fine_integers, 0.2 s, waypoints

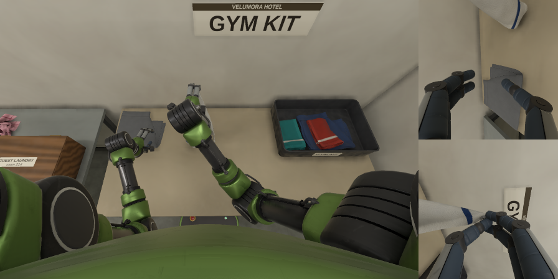R 568 52 499, 97 -6 -22, 22 2 98, 0, tips 0 -1 143, 12 4 146, -12 -3 144. L 498 303 223, 74 -20 -64, -63 11 -77, 46, tips 0 32 145, 12 -31 147, -12 -31 147. Base. Head 0 64. Camera 95 2 1028, 44 0 -90, 0 -100 0
56834,5205,49875,13795,13305,10338,0,0,-137,14337,1151,380,14604,-1151,-293,14445,49837,30251,22251,-15512,19193,-9396,4611,0,3220,14548,1152,-3126,14684,-1151,-3077,14659,0,0,0,-13,11165

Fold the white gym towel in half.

59768,5937,51963,14477,11235,9527,0,0,2576,12443,1151,-2034,13166,-1152,-2211,13204,49819,30154,22289,-15505,19194,-9396,4621,0,3227,14543,1152,-3159,14673,-1151,-3078,14651,2,78,2,-20,11165
